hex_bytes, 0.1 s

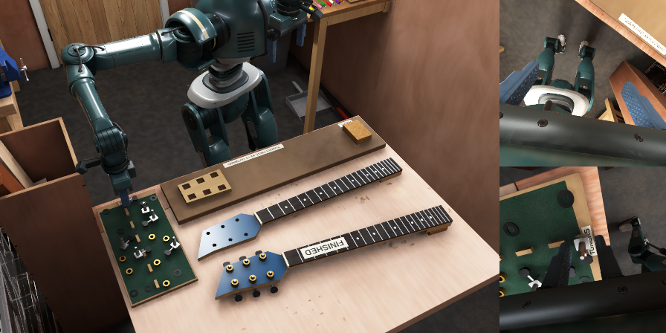R -345 1037 886, -1 100 0, -42 -1 91, 32. L 107 791 1237, 0 100 0, -71 0 -71, 110. Base. Camera 2036, 0 72 70, 100 0 0

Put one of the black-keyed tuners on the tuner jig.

7FF802809800800800B4A800800800800800800000800800800
